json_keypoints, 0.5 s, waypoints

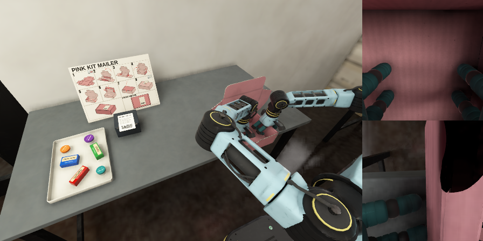R 479 -126 -6, 1 1 -100, 2 100 1, 11, tips 19 -8 106, 19 19 107, -19 20 107, -19 -1 107. L 482 52 18, 0 0 -100, 0 100 0, 75, tips 19 47 132, 19 -44 132, -19 -44 132, -19 44 132. Base. Camera 72 515 701, 66 -27 -70, -38 -92 0
{"right": {"points": [477.5, -127.3, 114.0, 478.4, -141.2, -6.1, 478.9, -110.1, -5.7], "thumb": [18.5, -8.0, 106.2], "index": [18.6, 19.4, 106.9], "middle": [-18.6, 19.9, 107.3], "ring": [-18.6, -0.9, 106.7]}, "left": {"points": [481.4, 51.5, 137.7, 481.8, 98.9, 17.7, 481.6, 4.3, 17.7], "thumb": [18.5, 47.1, 131.6], "index": [18.6, -43.7, 132.0], "middle": [-18.6, -43.7, 132.1], "ring": [-18.6, 44.4, 132.3]}, "base": [0.0, 0.0, 0.000]}

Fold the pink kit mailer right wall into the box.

{"right": {"points": [480.2, -125.7, 111.4, 480.1, -139.7, -8.6, 480.2, -111.0, -8.5], "thumb": [18.5, -7.2, 106.3], "index": [18.6, 17.0, 105.3], "middle": [-18.6, 17.1, 106.3], "ring": [-18.6, 3.7, 104.6]}, "left": {"points": [483.6, 51.3, 135.5, 483.5, 112.2, 15.6, 483.7, -9.3, 15.5], "thumb": [18.5, 54.7, 131.2], "index": [18.6, -63.4, 129.0], "middle": [-18.6, -55.1, 130.6], "ring": [-18.6, 62.6, 129.2]}, "base": [0.4, -0.2, 0.000]}
